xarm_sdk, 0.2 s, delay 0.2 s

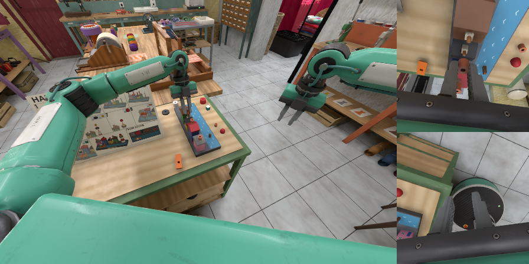R 531 -267 202, 0 2 -100, -48 -88 -1, 27. L 597 125 144, -30 -19 -93, 51 -86 1, 15. Base. Camera 132 10 552, 64 9 -76, 14 -99 0
right.set_servo_cartesian([531.5, -267.4, 201.7, -179.3, 0.6, -28.9])
right.set_gripper_position(208)
left.set_servo_cartesian([597.0, 125.1, 144.4, 179.6, 20.8, 30.3])
left.set_gripper_position(115)
base.move(0.0, 0.0, 0.0)

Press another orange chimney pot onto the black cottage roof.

right.set_servo_cartesian([531.6, -267.1, 201.8, -179.3, 0.6, -28.9])
left.set_servo_cartesian([597.2, 124.9, 125.6, 179.4, 21.0, 30.4])
left.set_gripper_position(2)
